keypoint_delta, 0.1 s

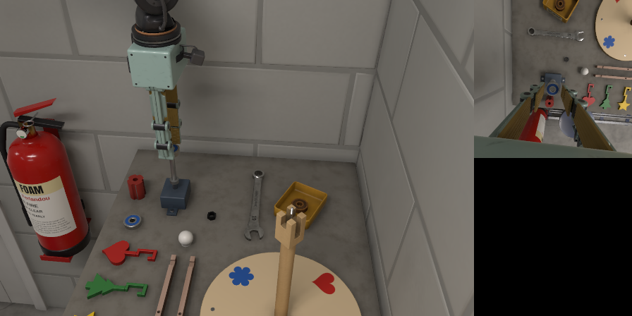R -148 580 794, 0 100 0, -15 0 -99, 48. Base. Camera 756, 0 62 78, 100 0 0

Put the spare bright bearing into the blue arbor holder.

R501491501495500471503500529 B500500500
